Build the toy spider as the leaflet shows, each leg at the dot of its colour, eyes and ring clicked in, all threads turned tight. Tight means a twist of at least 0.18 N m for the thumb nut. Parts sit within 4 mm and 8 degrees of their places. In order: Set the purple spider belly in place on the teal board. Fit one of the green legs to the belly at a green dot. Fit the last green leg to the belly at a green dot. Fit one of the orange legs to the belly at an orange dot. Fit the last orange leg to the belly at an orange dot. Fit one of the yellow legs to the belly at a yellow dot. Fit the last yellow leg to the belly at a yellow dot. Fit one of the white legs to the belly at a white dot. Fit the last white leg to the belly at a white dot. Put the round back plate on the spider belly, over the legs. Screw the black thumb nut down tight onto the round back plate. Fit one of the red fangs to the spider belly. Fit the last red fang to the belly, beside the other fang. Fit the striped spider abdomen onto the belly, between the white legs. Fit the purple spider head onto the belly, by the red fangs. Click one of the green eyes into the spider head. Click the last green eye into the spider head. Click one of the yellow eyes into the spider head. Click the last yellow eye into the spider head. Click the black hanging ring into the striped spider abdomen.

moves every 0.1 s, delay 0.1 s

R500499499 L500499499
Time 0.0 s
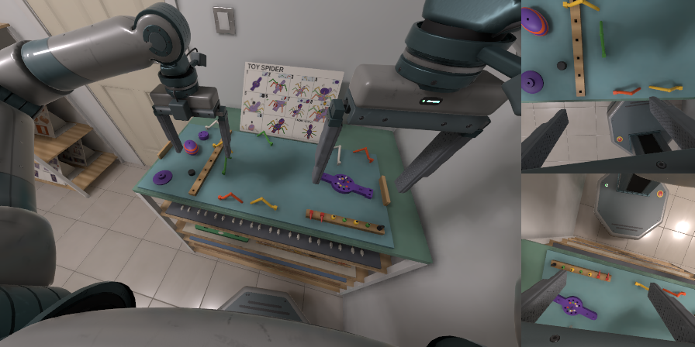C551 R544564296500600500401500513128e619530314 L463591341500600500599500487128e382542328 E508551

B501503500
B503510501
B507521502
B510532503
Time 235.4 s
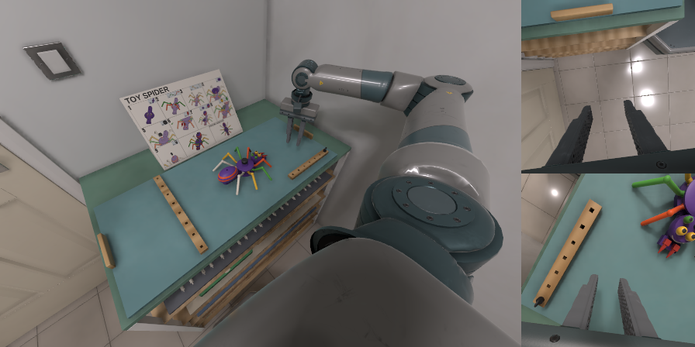C549 R540626400500600500411500546032e610557356 L360619260500600500567500426050e348557176 E461549

R571499507500522499500
R567499506500520499500
R561500506500518499500
R549506505500515500500
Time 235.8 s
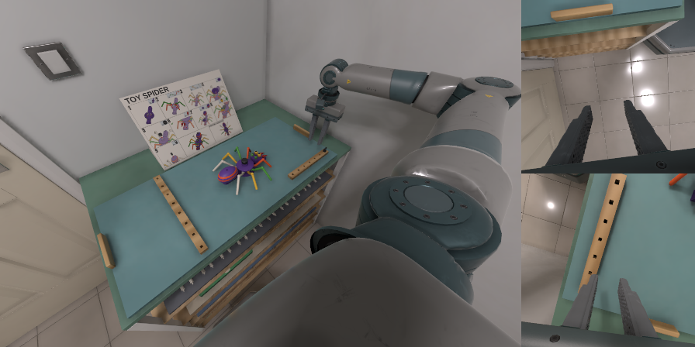C549 R562626403500600500425500566032e623553345 L360619260500600500567500426050e348557176 E461549

R537513503500511500500
R522515501500507500500
R512513500
R504508500
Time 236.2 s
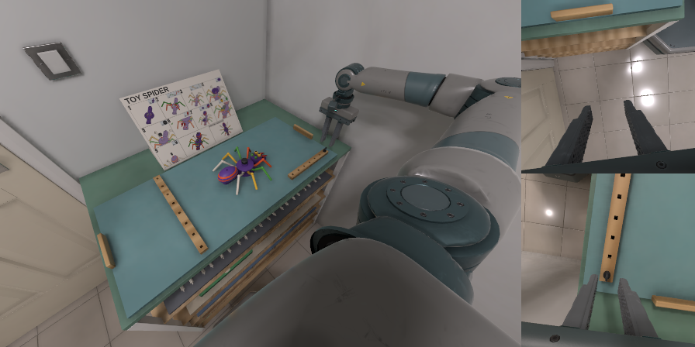C549 R574630404500600500434500575032e628551339 L360619260500600500567500426050e348557176 E461549

R501504499
hold
hold
hold
R500506499
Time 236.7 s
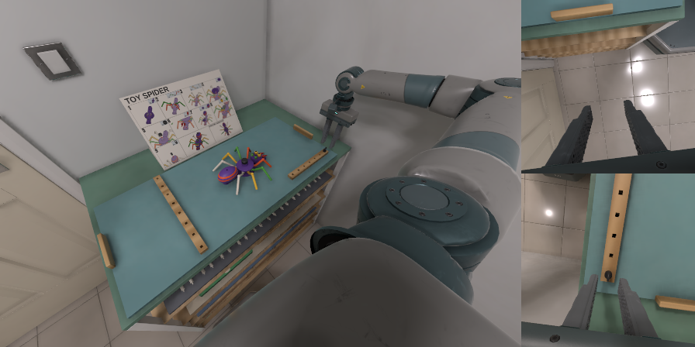C549 R575632404500600500434500575032e629551339 L360619260500600500567500426050e348557176 E461549

R500514499
R500520498
R500520499
R500515499501500500500
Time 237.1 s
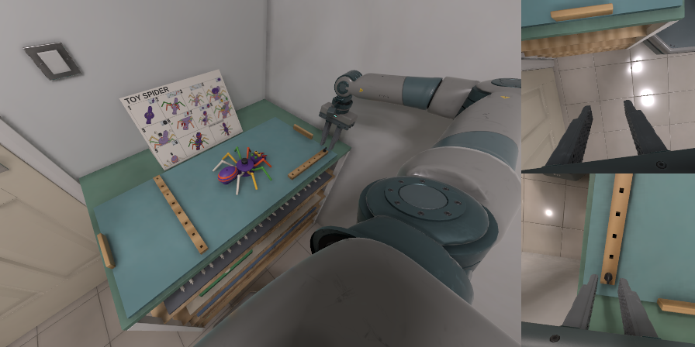C549 R575636404500600500434500575032e628552340 L360619260500600500567500426050e348557176 E461549

R500510499
R501505499
R501502499
hold
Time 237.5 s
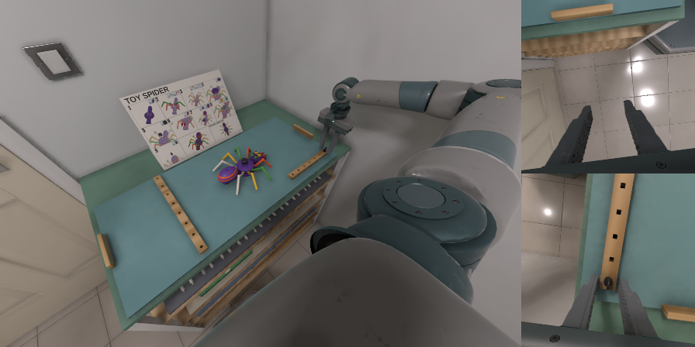C549 R575640404500600500434500575032e628552340 L360619260500600500567500426050e348557176 E461549

R500499499500500500468
hold
hold
hold
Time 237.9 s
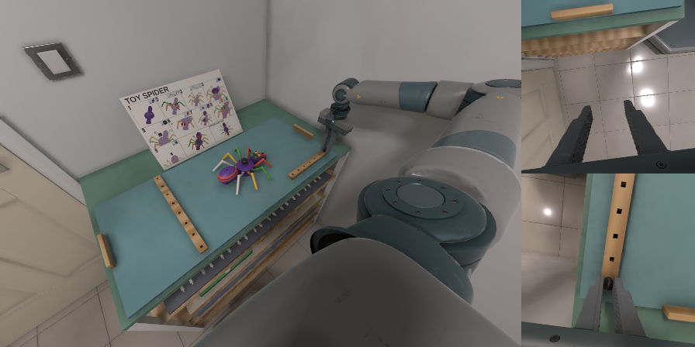C549 R575641404500600500434500575012e628552340 L360619260500600500567500426050e348557176 E461549

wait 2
R500489499
R499478498
R496463497500502500500
R490455494500504500500
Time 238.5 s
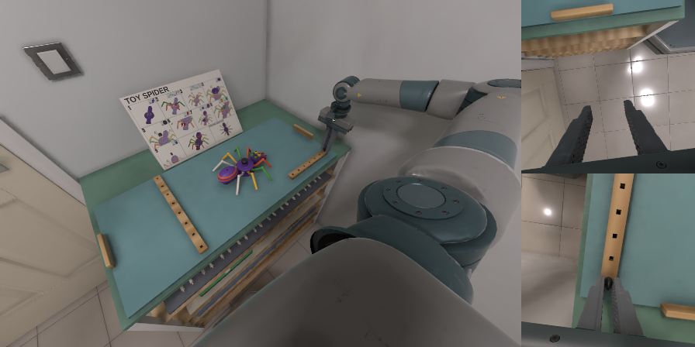C549 R575638404500600500434500575012e628552340 L360619260500600500567500426050e348557176 E461549

R477459490500510500500
R464469485500515500500
R450483480499521500500
R440492476499525500500
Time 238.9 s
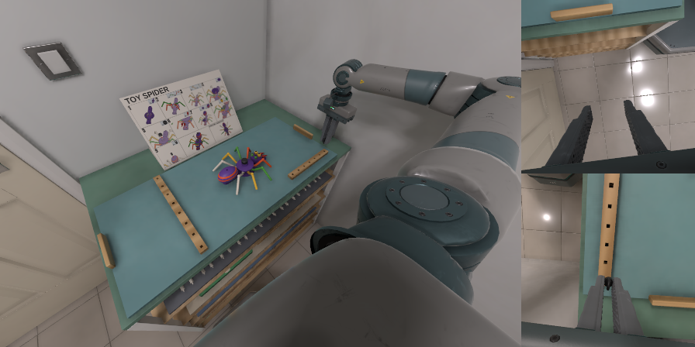C549 R569625402500600501442499581012e628551340 L360619260500600500567500426050e348557176 E461549

R435497474500527500500
R434499473500528500500e469508530 Le499500501
R434499473500528500500e466507532
R434499473500529501500
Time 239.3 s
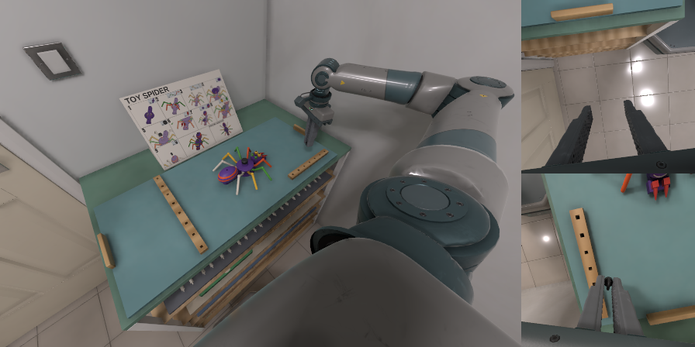C549 R548624394501600501468500595012e620554348 L360619260500600500567500426050e348557176 E461549

R433499473500529501500
R433499473500529501500
R433499473500528501500
R434499473500528500500
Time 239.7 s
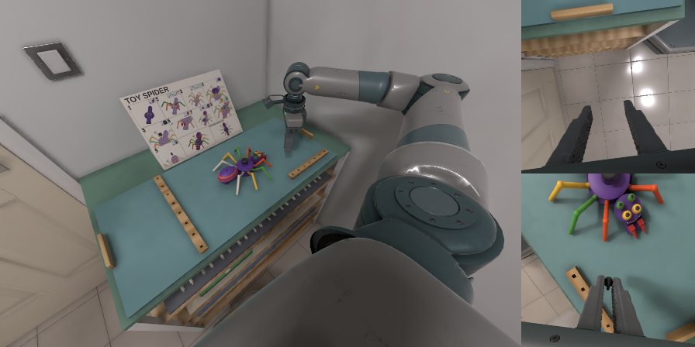C549 R526623385500600501501499600012e607557359 L360619260500600500567500426050e348557176 E461549

R434499473500528500500e441508530
R433499473500529501500e437505528
R433499473500529501500
R434499473500528501500
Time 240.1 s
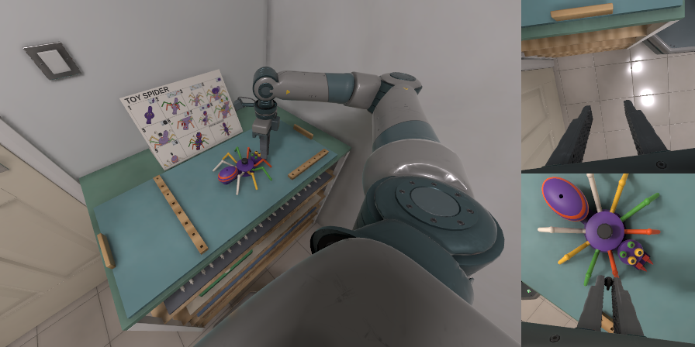C549 R504623376501600500533499594012e588559369 L360619260500600500567500426050e348557176 E461549

R437499475500527501500
R442500477500525501500
R452500480500521501500
R463500484500516501500
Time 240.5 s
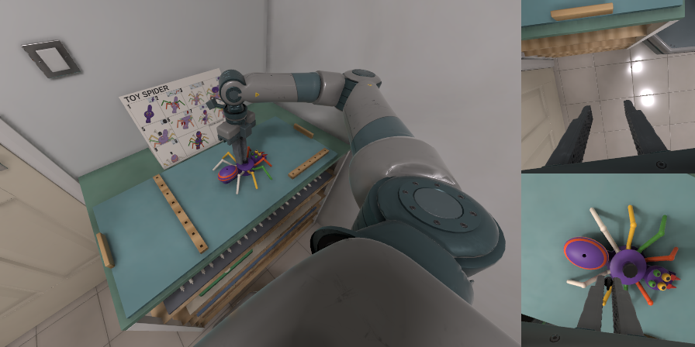C549 R482622368500600500561500579012e567560375 L361618260500600500567500426050e348557176 E461549

R477501490500510500500
R488501494500506500500
R496501498
hold
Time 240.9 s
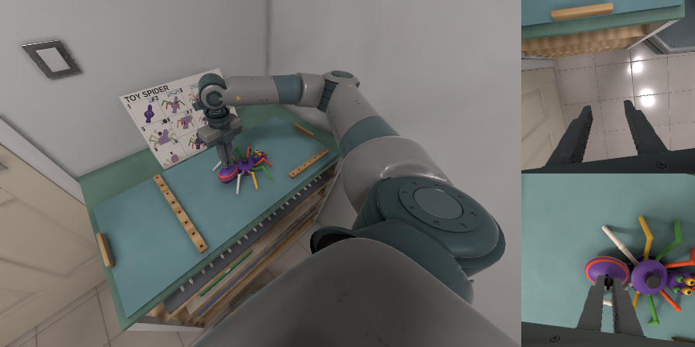C549 R472623364501600500572500569012e556562377 L361618260500600500567500426050e349557176 E461549

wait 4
R502500499
hold
hold
R501499500
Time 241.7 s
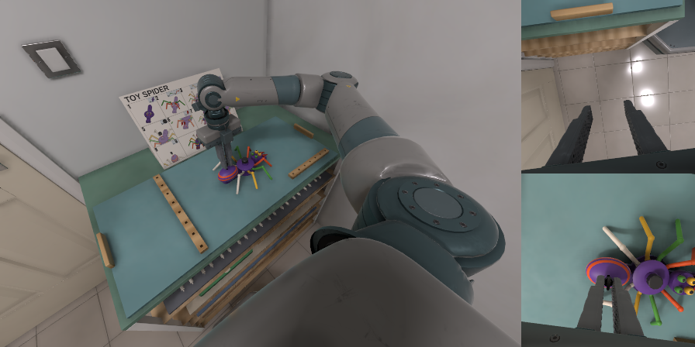C549 R472623364500600500573500569012e556562377 L361618260500600500567500426050e348557176 E461549

R501499500
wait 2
R501503499
R501507499500501501500
R501510499
R501509499
